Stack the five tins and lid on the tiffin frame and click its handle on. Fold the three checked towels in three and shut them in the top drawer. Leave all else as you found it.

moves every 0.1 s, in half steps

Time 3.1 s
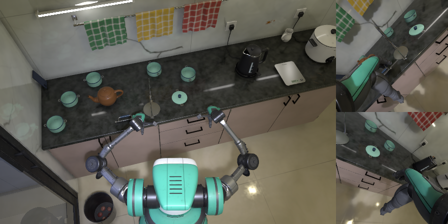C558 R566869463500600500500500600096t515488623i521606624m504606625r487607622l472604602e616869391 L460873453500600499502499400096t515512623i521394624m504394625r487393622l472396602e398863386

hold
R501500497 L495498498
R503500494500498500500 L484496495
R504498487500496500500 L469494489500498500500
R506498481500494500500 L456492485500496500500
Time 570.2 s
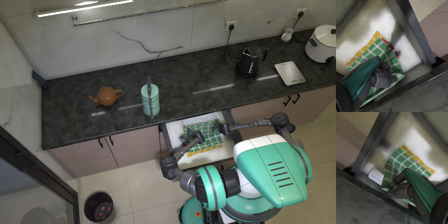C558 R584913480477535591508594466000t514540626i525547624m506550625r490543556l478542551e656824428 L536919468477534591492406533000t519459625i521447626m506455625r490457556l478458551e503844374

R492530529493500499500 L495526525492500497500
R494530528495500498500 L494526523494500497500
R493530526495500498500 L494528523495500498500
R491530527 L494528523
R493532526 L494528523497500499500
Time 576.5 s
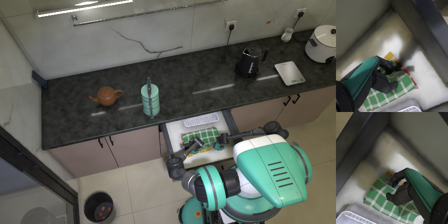C558 R591945458481564574516576438022t515528624i524565625m507566625r490540566l479539560e650837423 L540946451481564575484423562023t515472624i524434625m506435625r490459566l479461559e510850374

R512496471495498498500 L504496464496500500500
R513494468495500498500 L504496460495500498500
R512490471495500498500 L504494460495500498500
R509482477 L507490461495500498500
R506474486497500499500 L505482466
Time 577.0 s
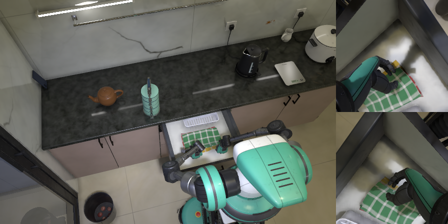C558 R594943451481568571517574435022t515528624i524565625m507566625r490540566l479539560e655835423 L541944440482567572483426565022t515472624i524434625m506435625r490459566l479461559e504850369

R503468492 L503472476
R501464497 L502464487
R500464500 L502458495
R502466499503500501500e512474510 L501458497
R502468499e509478509 L501462497
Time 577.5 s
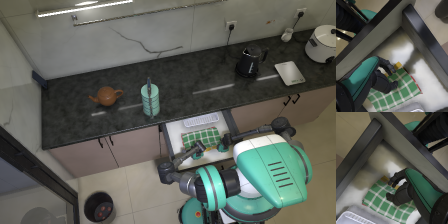C558 R594934450481567571517574435022t515528624i524565625m507566625r490540566l479539560e659829426 L542935437482568571483426565022t515472624i524434625m506435625r490459566l479461559e498846367

R502472499 L499466498501500502500
R499478498 L499472498
R497482499 L500478500
R500488500 L500486500
R500492500 L502492499
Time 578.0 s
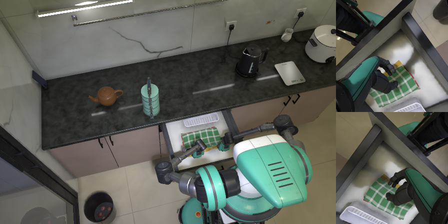C558 R594928449481567572517574435022t515528624i524565625m507566625r490540566l479539560e661826427 L542928436481567572484426565022t515472624i524434625m506435625r490459566l479461559e496844367

L502496499
hold
hold
R500498500 L497492495502500499500
R502494499 L493484490
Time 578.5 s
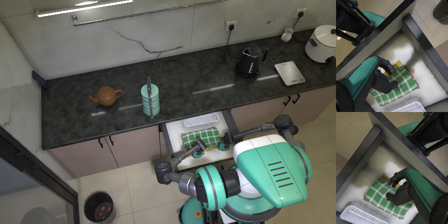C558 R594927450481567572517574435022t515528624i524565625m507566625r490540566l479539560e662826427 L542927435482567572484426565022t515472624i524434625m506435625r490459566l479461559e495844366

R502490499503500501500 L486474482503500501500
R500488500 L481464476
R500484500503500501500 L475454470503500501500
R502480499504500500500 L472450463504500500500
R502480499504500500500 L468454451505500502500
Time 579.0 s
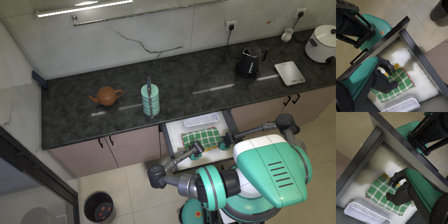C558 R595923450481565574517576437022t515528624i524565625m507566625r490540566l479539560e663824427 L536916428482564574484423562022t515472624i524434625m506435625r490459566l479461559e487838359

R502480499503500501500 L464466440505500502500
R502480499504500503500 L462482432507498501500
R503478501505500502500 L463492429508498503500
R502478499504500500500 L464498426508500503500
R502478499504502500500 L466500425508500503500
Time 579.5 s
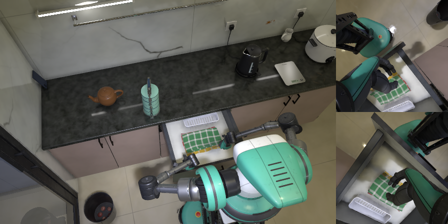C558 R595918450480562576516579440022t515528624i524565625m507566625r490540566l479539560e666822427 L526912409480559578485419557022t515472624i524434625m506435625r490459566l479461559e477830342

R502480499 L467500424508500503500
R503480501503500501500 L472502424508500503500
R503480501504500500500 L483508423508500503500
R503480501505500502500 L494514424508500503500
R502480499 L503526436508500503500
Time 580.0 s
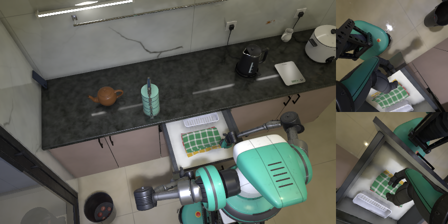C558 R596912450480559578514581443022t515528624i524565625m507566625r490540566l479539560e668819428 L521913389479553582487415551022t515472624i524434625m506435625r490459566l479461559e473821327

R500484500503500501500 L506536452505500502500
R500488500 L504540473503500501500
R501490502503500501500 L502536490503500501500
R500492500 L499528498
R500494500502500499500 L501518497
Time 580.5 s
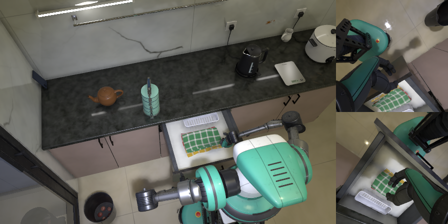C558 R596909450480557579514582444022t515528624i524565625m507566625r490540566l479539560e670818428 L522922384478550584488413548022t515472624i524434625m506435625r490459566l479461559e474826326

hold
L500502500
hold
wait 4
L501498502
hold
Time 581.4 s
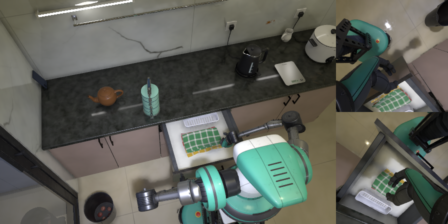C558 R596909450480557580514582445022t515528624i524565625m507566625r490540566l479539560e670818428 L522923384478550584487413548022t515472624i524434625m506435625r490459566l479461559e475826327

hold
hold
R500498500 L500502500
Re501500502 L500508500e500506500
R500498500e504504503 L499514498e500516496
Re506510503 L501520497e501524493
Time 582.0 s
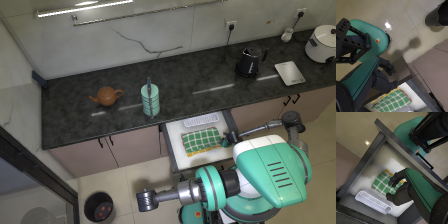C558 R596909450480557579514582445022t515528624i524565625m507566625r490540566l479539560e670818428 L522925384478550584487413548022t515472624i524434625m506435625r490459566l479461559e475828326

R500498500e509514504 L502526499e499530494
Re512516505 L501530502e500536496
R500498500e512522505 L500536500e500540496
Re512522505 L500538500e500540496
Re510520506 L500540500e500540496
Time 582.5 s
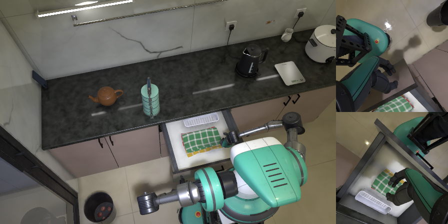C558 R596909450480557579514582445022t515528624i524565625m507566625r490540566l479539560e672823429 L522935384478550584487413548022t515472624i524434625m506435625r490459566l479461559e475838325

R500498500e510520506 L500540500e499540498
Re510522506 L500536500e499540498
Re510522506 L500534500e498538496
R500500500e508524507 L500530500e496534497
R500500500500500500500e505520506 L500526500e496528497
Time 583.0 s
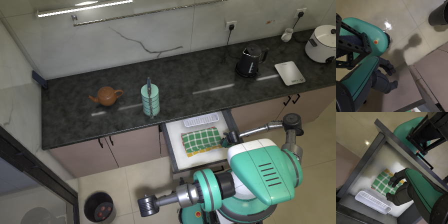C558 R596909450480557579514582445022t515528624i524565625m507566625r490540566l479539560e675829431 L522945384479550584487413548022t515472624i524434625m506435625r490459566l479461559e475848325

Re505514504 L498518501e498522496
R500500500 L498510501e500512496
Le501506497
hold
hold
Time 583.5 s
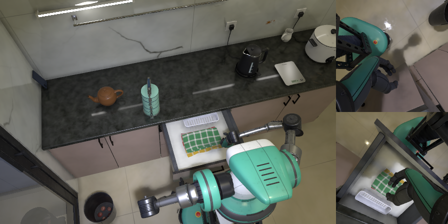C558 R596909450480557579514582445022t515528624i524565625m507566625r490540566l479539560e676831432 L522946384478550584488413548022t515472624i524434625m506435625r490459566l479461559e475852324

L500502504
L498502510
L498502513502500499500
L496500513
L497500515
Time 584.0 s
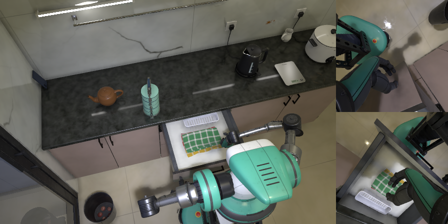C558 R596909450480557579514582445022t515528624i524565625m507566625r490540566l479539560e676831432 L522947387479549584487413548021t515471624i524434625m506435625r490459566l479461559e475852325

L497500515501500502500
L495500521
L494500523503500501500
L494500528t500503501
L492500529t500504501
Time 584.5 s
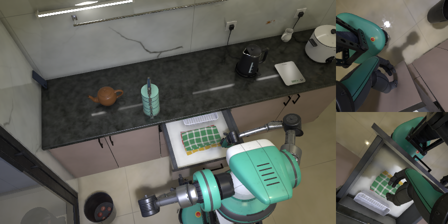C558 R596909450480557579514582445022t515528624i524565625m507566625r490540566l479539560e676831432 L521947392478548585488412546020t515469624i524434625m506435625r490459566l479461559e475853326

L492500533503500501500
L492500536t499505501
L490500541503500501500
L488500547503500501500t499506501
L489498553504500500500t499507502
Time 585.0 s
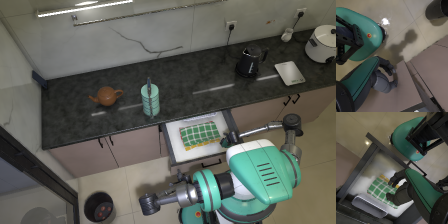C558 R596909450480557579514582445022t515528624i524565625m507566625r490540566l479539560e676831432 L518947401477546586488411544020t515469624i524434625m506435625r490459566l479461559e476856329

L488498556
L488498558504500500500t499508502
L486498559505502502500
L485498562505502502500t499508501
L485498562505500502500t499509501
